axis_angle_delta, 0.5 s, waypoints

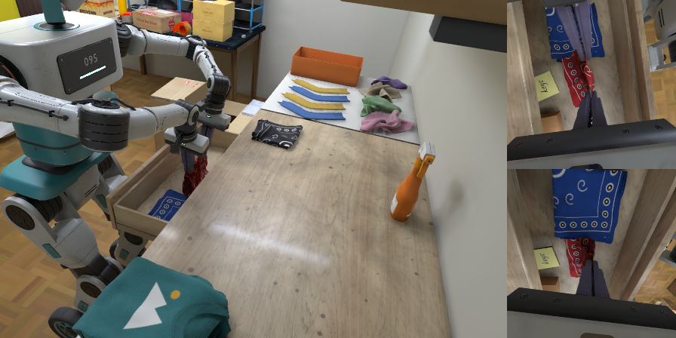R 356 117 806, -11 28 -95, -99 6 13, 3. L 361 217 805, -14 -21 -97, -99 5 13, 3. Base. Camera 763 -703 1466, -18 79 -58, 96 28 9

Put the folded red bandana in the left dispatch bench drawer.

right position: -3.7 0.2 -4.1; rotation: 0.06 1.00 0.00 8.4; gripper: 0.0
left position: -3.7 0.2 -4.1; rotation: 0.05 1.00 0.01 8.5; gripper: 0.0
base: 0.0 0.0 0.0
